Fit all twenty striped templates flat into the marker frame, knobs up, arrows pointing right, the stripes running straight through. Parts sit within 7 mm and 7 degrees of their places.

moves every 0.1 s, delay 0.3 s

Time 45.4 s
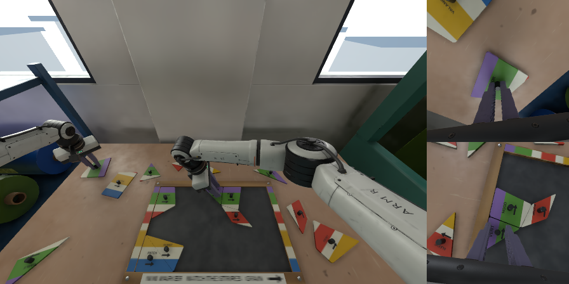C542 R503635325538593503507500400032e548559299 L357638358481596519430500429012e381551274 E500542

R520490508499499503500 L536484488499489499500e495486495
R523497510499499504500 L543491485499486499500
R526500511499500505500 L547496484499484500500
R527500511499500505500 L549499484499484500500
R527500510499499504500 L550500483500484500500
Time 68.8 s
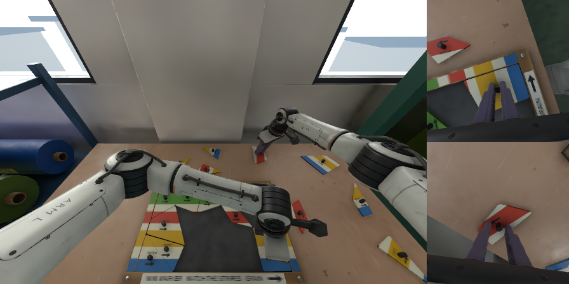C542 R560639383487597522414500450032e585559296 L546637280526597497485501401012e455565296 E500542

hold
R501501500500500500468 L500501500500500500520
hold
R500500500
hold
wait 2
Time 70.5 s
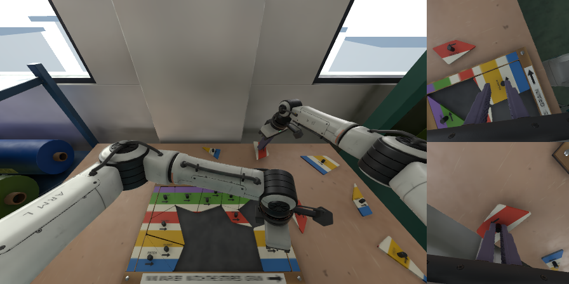C542 R560629383488597523414501450011e588555296 L544627285522597496477501403032e455560298 E500542

L476500556506523510500
L476500557507523510500
L476500557508524509500e507486500
L475500557509524508500e505486501
L476499557510524507500
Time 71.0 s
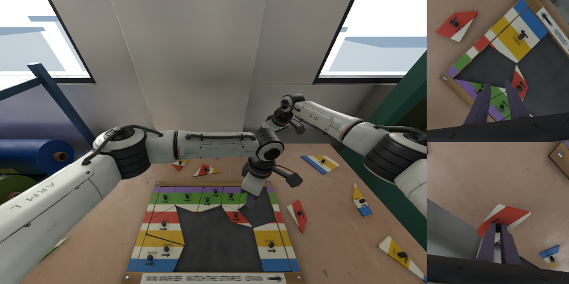C542 R560626383487597523414501450011e589553296 L530626316501600499438500422032e457551299 E500542

L476500557511523506500
L476500558511523506500
R500500500500501500500 L476500558511524505500
R499500497500503500500 L476500557512524504500
R497500493500506500500 L475500557512523503500e483499503
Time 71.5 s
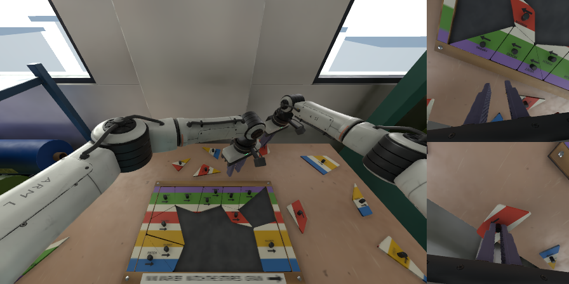C542 R560626383487597523414501450011e589553296 L517626347491598518410500457032e458547300 E500542

R495500487500511500500 L476501555512523501500e481501504
R492500480500516500500 L478501553511522500500e482504503
R490500474499520500500 L482506545510519500500
R490500469499522500500 L487512534508514500500
R490499465499523501500 L492513521505509499500
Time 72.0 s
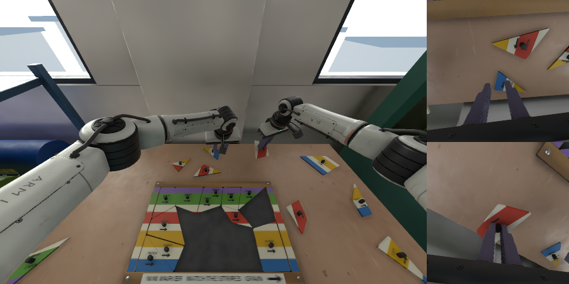C542 R558626377492596525406501465011e595553293 L503626378499592540400500499032e450548301 E500542

R490500461500523501500 L497507508
R490500458499523500500
R489500455499523500500
R489501452499524500500
R489501449499524500500
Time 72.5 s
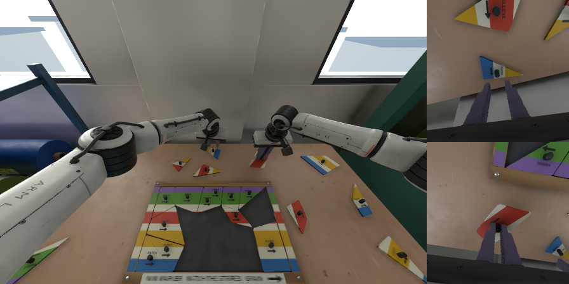C542 R552626358502596527400501507011e604553287 L499630388506588547401500513032e448552301 E500542

R489500446499523500500
R489500442499523500500
R490502441498523500500e498506500
R490504442498522500500
R491509448499518500500
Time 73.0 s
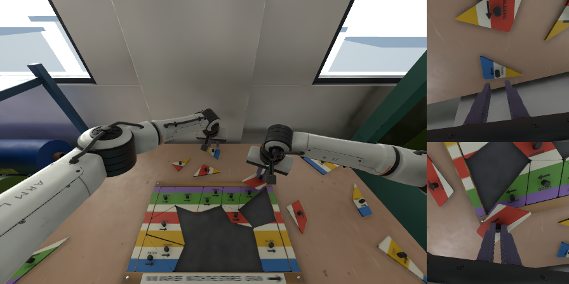C542 R546626329513596524413500549011e607556284 L499630388506588547401500513032e448552301 E500542

R493514460499513500500
R496513475499509500500
R498507489499504500500
hold
hold
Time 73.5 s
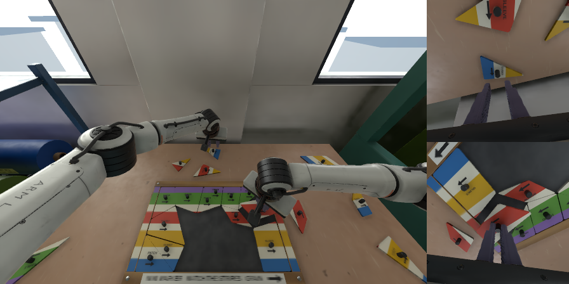C542 R542631305519596518431500572011e604562284 L499630388506588547401500513032e448552301 E500542

hold
R499509499 L500507501
R499516499 L499514501
R500514499 L499517500
R500508500500500500500 L499515500
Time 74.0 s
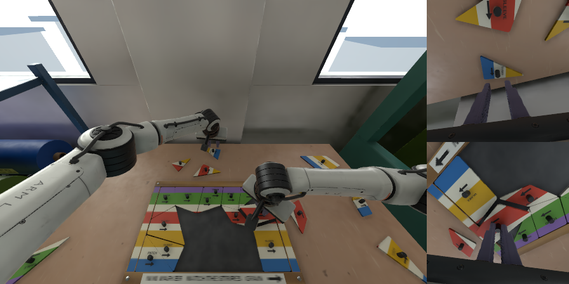C542 R542632304519597518431500573011e604563284 L499630388506588547401500513032e448552301 E500542

R500505498 L500512500
R500503497 L500508500
R500502498 L500506500
L500503500
R500501500
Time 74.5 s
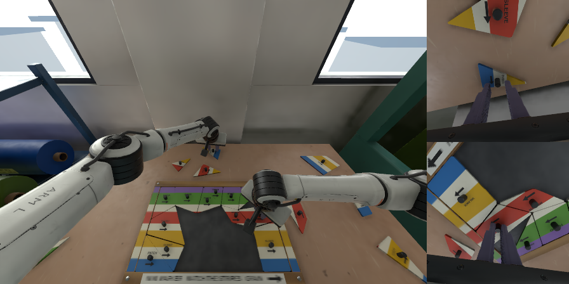C542 R542638303519597517431501573011e603566283 L499639388506588547401500513032e451558299 E500542

hold
hold
R501501500500500500520 L500500501500499500468
hold
hold
hold
